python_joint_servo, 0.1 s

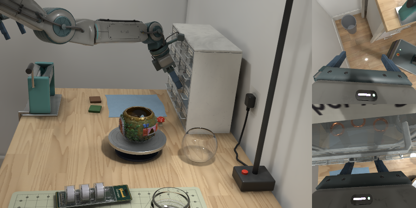R joints 55 15 29 -11 -59 38, 833 -505 136, 37 -37 -85, -71 -71 0, 62. L joints 36 14 73 37 -99 113, 704 288 177, 17 -40 -90, -93 -37 -1, 110. Torso joints 840. Camera -300 -1219 614, 75 53 -39, 60 -80 7
right.servo_j([0.957, 0.258, 0.507, -0.186, -1.022, 0.668])
right.gripper.move(0.062)
left.servo_j([0.626, 0.247, 1.266, 0.640, -1.729, 1.975])
left.gripper.move(0.110)
torso.move(0.840)

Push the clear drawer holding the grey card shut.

right.servo_j([0.920, 0.256, 0.586, -0.180, -1.063, 0.666])
left.servo_j([0.626, 0.246, 1.267, 0.640, -1.729, 1.975])
